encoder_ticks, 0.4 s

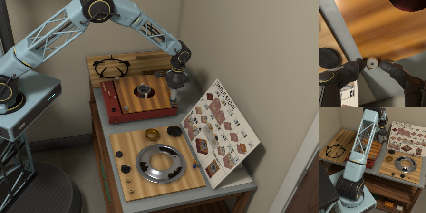R joints -36 46 6 86 -6 48 -59, 642 490 106, 0 0 -100, -23 97 0, 28, tips 0 -27 176, 30 118 163, 0 25 178, -30 118 162. Torso joints 482. Base. Camera 999 -851 1247, -23 72 -65, 93 37 8
1639,2572,2120,3026,1979,2597,1380,28,0,-27,176,30,118,163,0,25,178,-30,118,162,482,0,0,2048

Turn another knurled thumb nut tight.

1716,2585,2238,3025,1865,2610,956,29,0,-28,176,30,124,157,0,25,178,-30,123,158,482,0,0,2048
